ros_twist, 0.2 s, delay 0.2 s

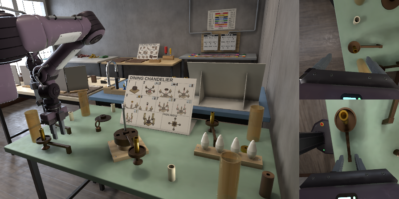R 308 49 875, 0 0 -100, 98 18 0, 34. L 428 351 953, 0 0 -100, -6 -100 0, 110. Base. Camera -136 -763 1308, 78 53 -33, 55 -84 -5

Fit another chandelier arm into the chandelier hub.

right_twist: {linear: {x: 0.004, y: 0.000, z: -0.105}, angular: {x: 0.00, y: 0.00, z: 0.00}}
right_gripper: {position: 0.034}
left_twist: {linear: {x: -0.003, y: 0.003, z: -0.001}, angular: {x: 0.00, y: 0.00, z: 0.00}}
left_gripper: {position: 0.110}
cmd_vel: {linear: {x: 0.000, y: 0.000}, angular: {z: 0.00}}
